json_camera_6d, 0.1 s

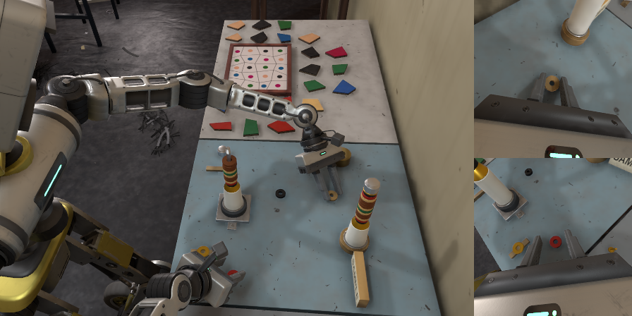R -15 238 867, 48 5 87, 77 44 -45, 45. L 243 89 1029, 35 93 8, -90 36 -26, 27. Base. Camera 848, -5 -67 -74
{"right": {"position": [-0.015, 0.238, 0.867], "rotation": [0.411, -0.895, -0.174, 0.773, 0.443, -0.453], "gripper": 0.045}, "left": {"position": [0.243, 0.089, 1.029], "rotation": [0.274, -0.017, -0.962, -0.897, 0.356, -0.262], "gripper": 0.027}, "base": [0.000, 0.000, 0.000]}

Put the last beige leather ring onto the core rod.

{"right": {"position": [-0.015, 0.238, 0.867], "rotation": [0.412, -0.895, -0.173, 0.773, 0.444, -0.453], "gripper": 0.045}, "left": {"position": [0.240, 0.082, 1.022], "rotation": [0.275, -0.016, -0.961, -0.897, 0.356, -0.263], "gripper": 0.000}, "base": [0.000, 0.000, 0.000]}
